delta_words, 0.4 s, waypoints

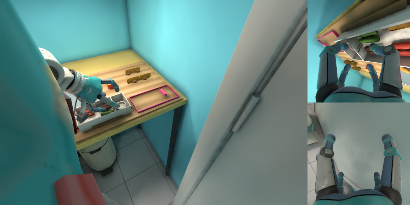R 316 547 -297, 47 66 58, 86 -20 -48, 126, tips 0 -73 123, 72 0 123, 0 72 123, -72 0 123. L -153 320 357, 40 81 43, -54 59 -60, 66, tips 0 40 123, 40 0 123, 0 -40 123, -40 0 123. Base. Head 52 43. Camera 1236, 0 68 73, 100 0 0

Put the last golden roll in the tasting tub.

R right 0m500500500 L up 11 close 1t500500500i500500500m500500500r500500500 B500500500 E500499
